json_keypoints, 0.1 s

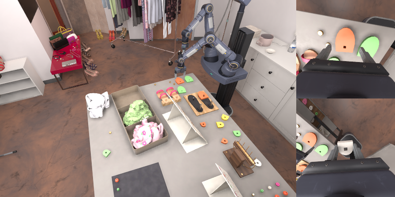R 353 -251 206, 0 0 -100, -63 -78 0, 46. L 492 -43 69, 0 0 -100, -100 -6 0, 91. Base. Camera 1206 1257 1241, -18 -68 -71, -95 32 -7
{"right": {"points": [352.5, -251.0, 325.9, 373.5, -225.4, 205.9, 332.0, -276.7, 205.8]}, "left": {"points": [492.2, -42.6, 189.4, 437.0, -45.7, 69.3, 547.9, -39.5, 69.5]}, "base": [0.0, 0.0, 0.000]}

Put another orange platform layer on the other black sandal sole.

{"right": {"points": [352.5, -251.1, 325.8, 370.5, -229.3, 205.9, 335.1, -273.1, 205.8]}, "left": {"points": [492.0, -41.5, 183.7, 436.7, -44.7, 63.6, 547.6, -38.5, 63.8]}, "base": [0.1, -0.1, 0.000]}
